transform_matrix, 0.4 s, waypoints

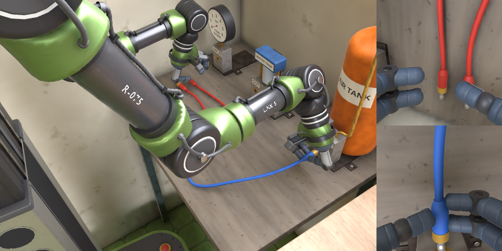R 554 -140 46, 2 10 -99, -13 99 10, 7, tips 0 -11 124, 12 13 131, -12 13 131. L 440 299 72, 30 18 -94, -94 -10 -32, 28, tips 0 23 130, 12 -22 130, -12 -22 130. Base. Camera 111 -561 794, 22 66 -72, 91 -41 -11
right matrix: -0.991 -0.133 0.018 0.554 -0.131 0.986 0.100 -0.140 -0.031 0.097 -0.995 0.046; gripper: 0.007; thumb: 0.000 -0.011 0.124; index: 0.012 0.013 0.131; middle: -0.012 0.013 0.131
left matrix: 0.154 -0.940 0.304 0.440 -0.979 -0.103 0.177 0.299 -0.135 -0.324 -0.936 0.072; gripper: 0.028; thumb: 0.000 0.023 0.130; index: 0.012 -0.022 0.130; middle: -0.012 -0.022 0.130
base: 0.000 0.000 0.000

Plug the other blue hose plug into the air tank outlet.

right matrix: -0.989 -0.148 0.006 0.570 -0.147 0.984 0.101 -0.139 -0.021 0.099 -0.995 0.046; gripper: 0.000; thumb: 0.000 0.007 0.110; index: 0.012 -0.008 0.117; middle: -0.012 -0.007 0.117
left matrix: 0.150 -0.939 0.310 0.441 -0.980 -0.099 0.174 0.300 -0.132 -0.330 -0.935 0.071; index: 0.012 -0.022 0.131; middle: -0.012 -0.022 0.131
